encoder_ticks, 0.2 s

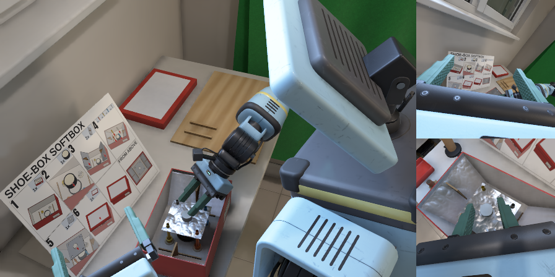R joints 95 23 -102 111 -137 39 41, 434 84 121, 30 66 -69, 91 -41 0, 42. L joints 17 45 67 136 -79 77 9, 332 423 472, 89 -45 -7, -43 -87 24, 110. Torso joints 469. Base. Camera -24 625 1027, 43 -59 -69, -81 -59 0
3134,2307,891,3311,492,2496,2518,42,2244,2565,2806,3594,1146,2922,2152,110,469,0,0,2048

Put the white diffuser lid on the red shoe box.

3198,2329,881,3314,573,2472,2486,42,2243,2564,2805,3595,1145,2922,2152,110,469,0,0,2048
